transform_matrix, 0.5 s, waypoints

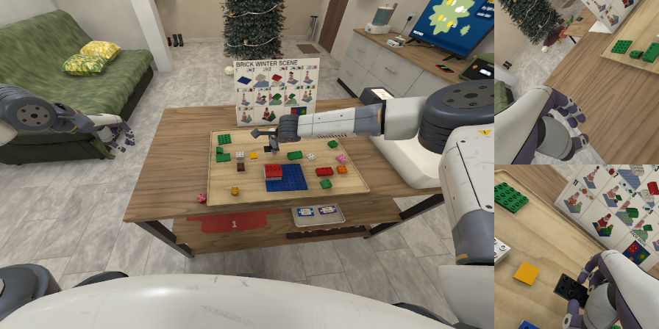R 630 -55 850, 0 0 -100, 99 17 0, 15, tips 17 25 107, 17 67 108, 6 44 64, -10 41 57, -22 41 52. L 469 429 991, 0 0 -100, -99 17 0, 16, tips 15 -31 124, 24 -62 126, 6 -62 125, -10 -40 66, -22 -39 60. Base. Head 5 51. Camera 126 7 1365, 62 6 -78, 9 -100 0
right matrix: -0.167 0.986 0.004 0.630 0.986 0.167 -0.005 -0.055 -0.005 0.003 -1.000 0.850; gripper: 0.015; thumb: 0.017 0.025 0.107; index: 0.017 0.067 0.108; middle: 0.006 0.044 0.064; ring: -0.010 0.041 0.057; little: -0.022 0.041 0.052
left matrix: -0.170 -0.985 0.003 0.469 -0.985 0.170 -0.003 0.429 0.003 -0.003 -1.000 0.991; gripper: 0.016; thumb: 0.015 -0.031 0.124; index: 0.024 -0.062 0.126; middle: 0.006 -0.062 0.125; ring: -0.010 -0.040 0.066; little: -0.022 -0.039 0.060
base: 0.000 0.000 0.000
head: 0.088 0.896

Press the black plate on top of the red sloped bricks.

right matrix: -0.154 0.988 -0.002 0.541 0.988 0.154 -0.005 -0.061 -0.004 -0.002 -1.000 0.874; gripper: 0.001; thumb: 0.017 0.031 0.104; index: 0.018 0.061 0.105; middle: 0.006 0.045 0.063; ring: -0.011 0.042 0.057; little: -0.021 0.041 0.052
left thumb: 0.015 -0.032 0.124; middle: 0.006 -0.063 0.126; little: -0.021 -0.039 0.060
